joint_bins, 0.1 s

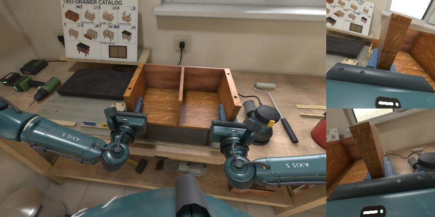R joints 69 42 -113 125 -36 -92 109, 488 -144 185, 100 1 1, 1 -100 0, 18. L joints 72 44 -116 126 -36 -92 112, 486 158 184, 100 1 2, 1 -100 0, 18. Torso joints 490. Base. Head 8 45. Camera 112 11 540, 70 10 -71, 14 -99 0

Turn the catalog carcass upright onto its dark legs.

128 128 128 128 128 128 128 0 128 127 128 127 128 128 128 0 128 128 128 128 128 128
